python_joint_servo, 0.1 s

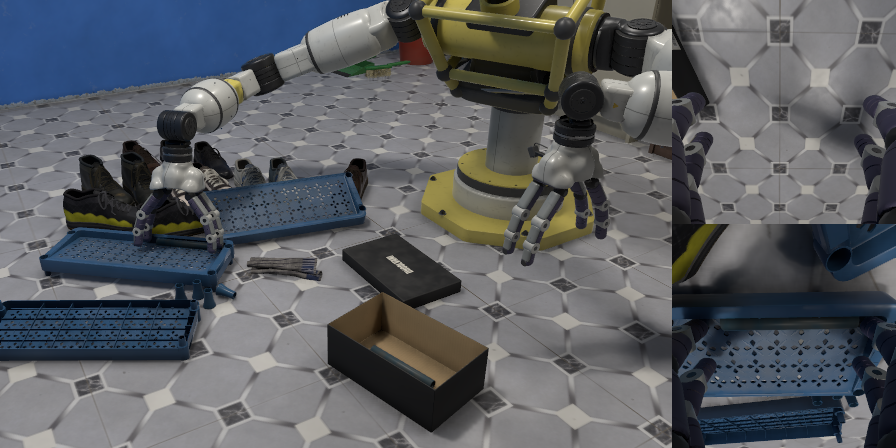R joints 77 54 -53 77 70 -74 -102, 929 -615 76, 22 11 -97, -46 89 0, 200, tips 29 -113 234, 29 113 234, -29 113 235, -29 -113 234. L joints 105 62 -77 128 87 -96 43, 630 378 286, 0 0 -100, -92 38 0, 202, tips 29 117 235, 29 -117 235, -29 -117 235, -29 117 235. Torso joints 17. Camera 1993 782 1022, -70 -54 -47, -61 79 0
right.servo_j([1.338, 0.937, -0.917, 1.344, 1.225, -1.297, -1.774])
right.gripper.move(0.200)
right.move_thumb(0.029, -0.113, 0.234)
right.move_index(0.029, 0.113, 0.234)
right.move_middle(-0.029, 0.113, 0.235)
right.move_ring(-0.029, -0.113, 0.234)
left.servo_j([1.838, 1.078, -1.347, 2.230, 1.527, -1.670, 0.747])
left.gripper.move(0.202)
left.move_thumb(0.029, 0.117, 0.235)
left.move_index(0.029, -0.117, 0.235)
left.move_middle(-0.029, -0.117, 0.235)
left.move_ring(-0.029, 0.117, 0.235)
torso.move(0.017)

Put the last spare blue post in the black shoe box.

right.servo_j([1.332, 0.934, -0.918, 1.339, 1.222, -1.288, -1.777])
right.move_index(0.029, 0.112, 0.235)
right.move_middle(-0.029, 0.112, 0.235)
